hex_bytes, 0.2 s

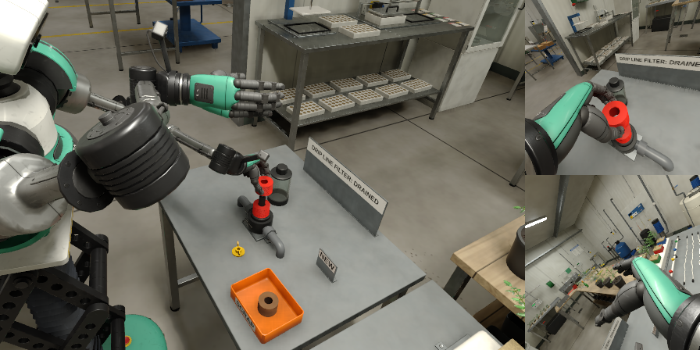R 17 314 712, 77 14 63, 64 -15 -75, 96, tips 15 -12 123, 21 106 124, 4 106 125, -13 107 122, -28 104 102. L 60 716 897, 43 90 4, -19 14 -97, 47, tips 14 -14 124, 24 -76 126, 6 -76 125, -10 -43 56, -22 -42 51. Base. Camera 910, 5 61 79, 100 -8 0

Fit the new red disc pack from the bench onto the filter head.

8008008008008008000008008008008008008008008008008008008008008008007D1801873800800800AB0800800800800800800800800800800800800800800800800800800
